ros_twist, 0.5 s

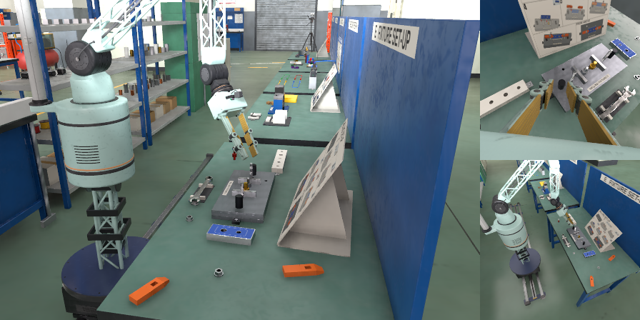R -265 -656 111, -49 -38 -79, -61 79 -1, 38. Base. Camera -1640 -615 586, 94 -1 -35, -1 -100 0

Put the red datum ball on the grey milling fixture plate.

twist: {linear: {x: 0.226, y: 0.067, z: 0.016}, angular: {x: 0.01, y: -0.02, z: -0.15}}
gripper: {position: 0.038}
cmd_vel: {linear: {x: 0.000, y: 0.000}, angular: {z: 0.000}}
